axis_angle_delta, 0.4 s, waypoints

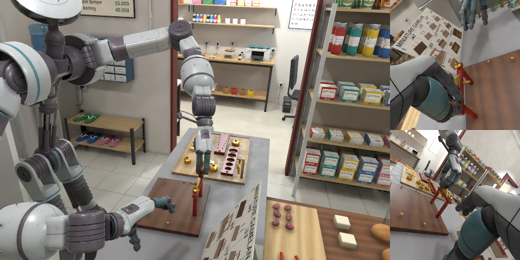R 620 -355 995, 22 43 -87, 37 79 49, 119, tips 21 -14 152, 30 130 154, 6 130 154. L 682 -17 1013, 0 -1 -100, -43 90 0, 3, tips 22 -46 153, 33 -66 154, 9 -74 155. Base. Camera 909 -969 1620, -24 88 -41, 96 28 4

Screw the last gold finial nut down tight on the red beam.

right position: 0.0 0.0 -0.1; thumb: 0.0 0.0 0.0; index: 0.0 0.0 0.0; middle: 0.0 0.0 0.0
left position: -0.1 0.0 -1.3; rotation: 0.40 0.33 -0.86 0.2; gripper: 0.0; thumb: 0.2 -2.0 -0.7; index: -0.1 0.8 -0.3; middle: 0.0 1.3 -0.5
base: 0.0 0.0 0.0
